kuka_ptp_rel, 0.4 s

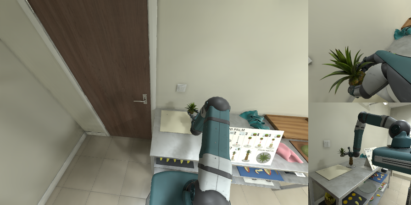R joints 12 61 110 -68 79, 685 -98 180, 85 42 -31, 44 -90 0, 42, tips 15 18 124, 24 71 125, 6 77 125. Torso joints 843. Base. Camera 21 182 918, 71 8 -70, 11 -99 0

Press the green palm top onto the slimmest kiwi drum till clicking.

PTP_REL {A1 7.11, A2 -5.61, A3 4.36, A4 1.49, A5 -0.04}
GRIP(26.7)
